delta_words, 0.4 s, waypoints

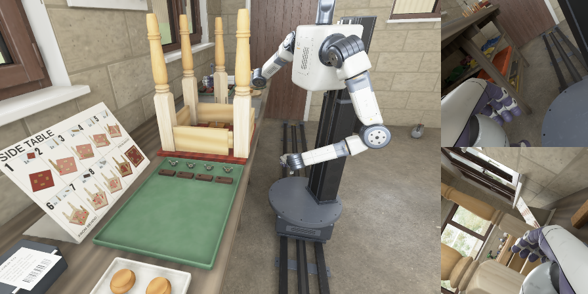R -51 311 1485, 49 -25 -84, -87 -1 -50, 74, tips 15 2 125, 21 91 126, 4 91 126, -12 92 122, -27 93 108. L 355 725 1070, 7 94 33, -1 33 -94, 34, tips 15 -22 124, 21 -72 126, 4 -71 125, -13 -72 122, -27 -74 109. Base. Camera 1284, -2 47 88, 100 3 0

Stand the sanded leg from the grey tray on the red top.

R right 2 down 7 tipright 1 close 1t501500500i500500500m500500500r500500500l500501500 L right 0 open 1t500501500i500500500m500500500r500500500l500501500 B500500500
